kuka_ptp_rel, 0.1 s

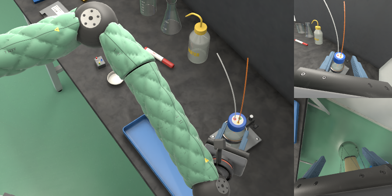R joints 110 29 -82 121 114 -96 94, 542 27 1190, 0 0 -100, 0 -100 0, 110. L joints 104 39 -121 83 42 -114 121, 924 496 1030, 9 96 -26, 100 -9 0, 50. Torso joints 617. Camera 901 -40 2007, -21 49 -85, 94 34 -4

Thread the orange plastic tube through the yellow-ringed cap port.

R: PTP_REL {A1 -0.04, A2 -0.01, A3 -0.02, A4 -0.05, A5 -0.03, A6 0.00, A7 -0.05}
L: PTP_REL {A1 0.15, A2 0.21, A3 0.37, A4 0.50, A5 0.04, A6 0.52, A7 -0.13}
L: GRIP(59.8)
